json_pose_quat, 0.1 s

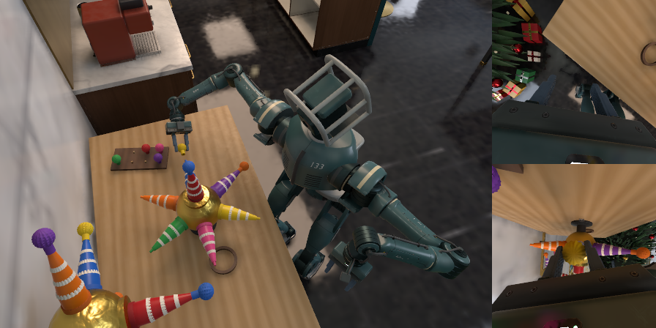R 314 -505 135, 49 74 -46, -87 41 -27, 39. L 335 337 269, 25 0 -97, 0 -100 0, 66. Base. Camera 764 387 1334, -40 -43 -81, -72 70 -1
{"right": {"position": [0.314, -0.505, 0.135], "rotation": [0.490, -0.514, 0.683, 0.172], "gripper": 0.039}, "left": {"position": [0.335, 0.337, 0.269], "rotation": [0.002, 0.992, -0.002, 0.125], "gripper": 0.066}, "base": [0.000, 0.000, 0.000]}

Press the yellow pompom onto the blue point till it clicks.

{"right": {"position": [0.315, -0.497, 0.131], "rotation": [0.505, -0.503, 0.676, 0.185], "gripper": 0.035}}
